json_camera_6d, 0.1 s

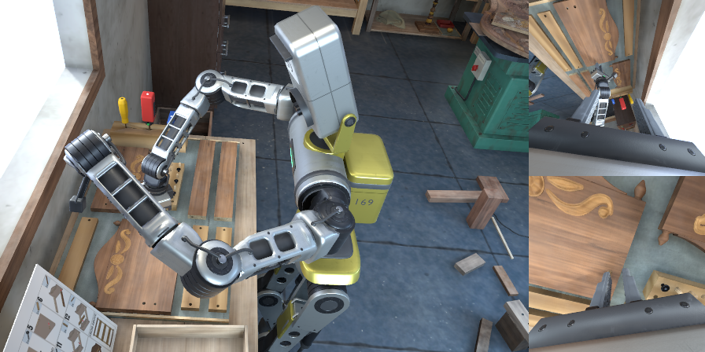R -330 128 1468, -10 74 66, -50 -61 61, 20. L -345 2 1005, -21 20 96, -85 -53 -8, 60. Base. Camera 1166, 11 -74 -67
{"right": {"position": [-0.330, 0.128, 1.468], "rotation": [-0.862, 0.266, -0.432, -0.497, -0.612, 0.614], "gripper": 0.020}, "left": {"position": [-0.345, 0.002, 1.005], "rotation": [-0.488, 0.826, -0.284, -0.847, -0.526, -0.075], "gripper": 0.060}, "base": [0.000, 0.000, 0.000]}

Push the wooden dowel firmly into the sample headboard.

{"right": {"position": [-0.328, 0.120, 1.463], "rotation": [-0.862, 0.265, -0.433, -0.496, -0.621, 0.607], "gripper": 0.020}, "left": {"position": [-0.344, 0.001, 1.005], "rotation": [-0.488, 0.825, -0.284, -0.847, -0.527, -0.075], "gripper": 0.060}, "base": [0.000, 0.000, 0.000]}
